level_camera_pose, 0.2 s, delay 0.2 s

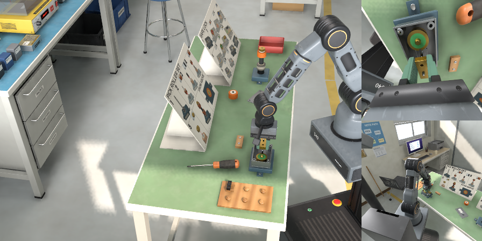R 251 1246 1426, 1 100 0, -98 1 22, 24. Base. Camera 2142, -3 61 79, 100 5 0
R563811607501600500402501522024 B500500500

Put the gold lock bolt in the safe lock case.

R563814606500600499402500521014
